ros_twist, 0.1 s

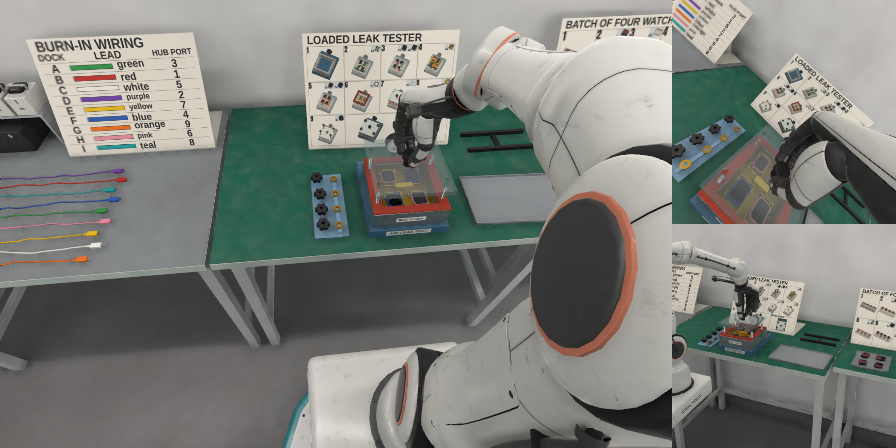R 549 -70 177, 0 2 -100, 98 19 0, 23, tips 22 42 176, 30 87 178, 5 87 178, -17 81 173, -40 84 155. Base. Head -6 54. Camera 14 148 673, 59 -6 -81, -10 -99 0

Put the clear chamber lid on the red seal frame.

twist: {linear: {x: 0.001, y: -0.004, z: -0.011}, angular: {x: 0.00, y: 0.00, z: 0.00}}
gripper: {position: 0.008}
thumb: {thumb_x: 0.000, thumb_y: 0.000, thumb_z: 0.000}
index: {index_x: 0.000, index_y: 0.000, index_z: 0.000}
middle: {middle_x: 0.000, middle_y: 0.000, middle_z: 0.000}
ring: {ring_x: 0.000, ring_y: 0.000, ring_z: 0.000}
little: {little_x: 0.000, little_y: 0.000, little_z: 0.000}
cmd_vel: {linear: {x: 0.000, y: 0.000}, angular: {z: 0.00}}
head: {pan: 0.00, tilt: 0.00}
